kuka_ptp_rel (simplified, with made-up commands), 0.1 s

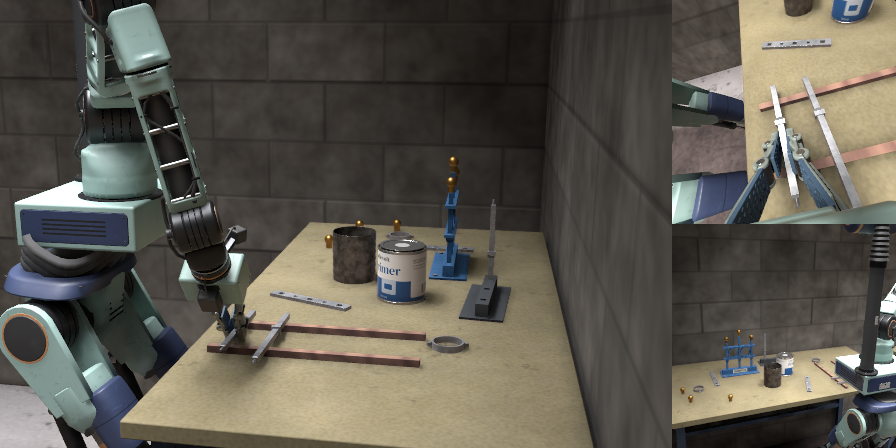R joints 65 51 19 129 17 33 24, 263 -81 27, 0 61 -79, 100 0 0, 9. Torso joints 346. Base. Camera 679 -1389 533, -18 96 -23, 98 18 0

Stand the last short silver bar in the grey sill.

PTP_REL {A1 0.16, A2 -2.30, A3 0.39, A4 0.81, A5 0.35, A6 1.41, A7 0.40}
GRIP(0.4)
